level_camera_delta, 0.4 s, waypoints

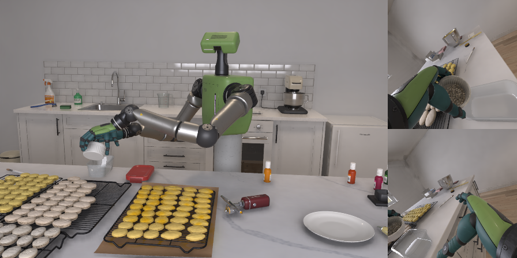R -448 418 1733, -17 34 -92, -97 -21 11, 96, tips 15 -29 113, 21 122 114, 4 123 115, -13 123 111, -29 119 91. L -415 386 1463, -30 95 -2, 92 30 25, 85, tips 15 9 124, 21 -91 125, 4 -91 126, -12 -88 122, -27 -84 109. Camera 512, 0 20 98, 100 -1 0

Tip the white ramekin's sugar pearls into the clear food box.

R500500500t500500500i500500500m500500500r500500500l500500500 L501498502489501500485t499463503i499525498m500517498r500507500l500500500
